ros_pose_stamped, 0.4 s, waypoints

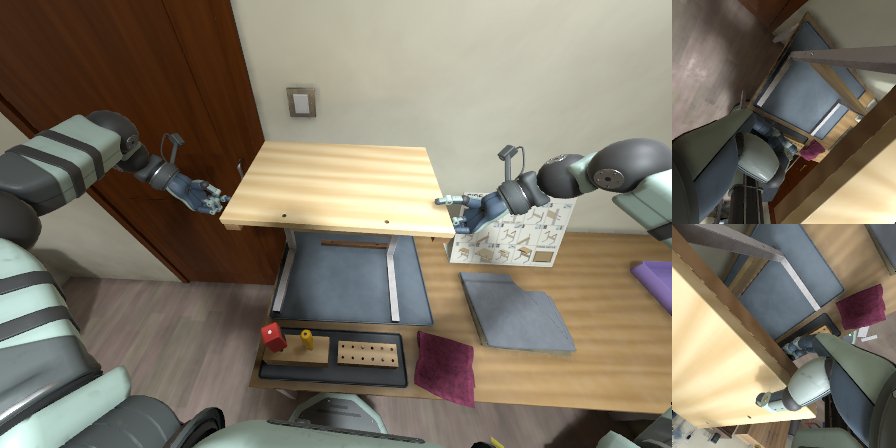R 481 -170 488, 0 99 -11, 0 -11 -99, 57, tips 13 4 104, 20 74 106, 5 74 106, -9 34 55. L 515 312 456, 0 -99 -15, -3 -15 99, 0, tips 17 -37 68, 15 -38 104, 5 -37 62, -8 -34 55. Base. Head 6 48. Camera 134 8 822, 67 6 -74, 10 -100 0
right_pose: {position: {x: 0.4811, y: -0.1698, z: 0.4875}, orientation: {x: -0.746, y: -0.001, z: -0.001, w: 0.666}}
right_gripper: {position: 0.0570}
right_thumb: {thumb_x: 0.0126, thumb_y: 0.0044, thumb_z: 0.1042}
right_index: {index_x: 0.0199, index_y: 0.0737, index_z: 0.1056}
right_middle: {middle_x: 0.0052, middle_y: 0.0742, middle_z: 0.1056}
right_ring: {ring_x: -0.0086, ring_y: 0.0337, ring_z: 0.0553}
left_pose: {position: {x: 0.5155, y: 0.3115, z: 0.4561}, orientation: {x: 0.759, y: -0.009, z: 0.010, w: 0.650}}
left_gripper: {position: 0.0000}
left_thumb: {thumb_x: 0.0173, thumb_y: -0.0369, thumb_z: 0.0675}
left_index: {index_x: 0.0149, index_y: -0.0380, index_z: 0.1038}
left_middle: {middle_x: 0.0050, middle_y: -0.0367, middle_z: 0.0623}
left_ring: {ring_x: -0.0082, ring_y: -0.0341, ring_z: 0.0555}
base: {forward: 0.0000, left: 0.0000, turn_left: 0.000}
head: {pan: 0.097, tilt: 0.835}

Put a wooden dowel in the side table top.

right_pose: {position: {x: 0.4813, y: -0.2393, z: 0.4951}, orientation: {x: -0.746, y: -0.001, z: -0.001, w: 0.666}}
right_gripper: {position: 0.0567}
right_thumb: {thumb_x: 0.0126, thumb_y: 0.0045, thumb_z: 0.1043}
right_index: {index_x: 0.0198, index_y: 0.0735, index_z: 0.1056}
right_middle: {middle_x: 0.0052, middle_y: 0.0740, middle_z: 0.1056}
right_ring: {ring_x: -0.0086, ring_y: 0.0336, ring_z: 0.0555}
left_pose: {position: {x: 0.5154, y: 0.3113, z: 0.4562}, orientation: {x: 0.759, y: -0.009, z: 0.010, w: 0.650}}
left_thumb: {thumb_x: 0.0177, thumb_y: -0.0366, thumb_z: 0.0672}
left_index: {index_x: 0.0147, index_y: -0.0399, index_z: 0.1042}
left_middle: {middle_x: 0.0048, middle_y: -0.0364, middle_z: 0.0622}
left_ring: {ring_x: -0.0080, ring_y: -0.0340, ring_z: 0.0561}
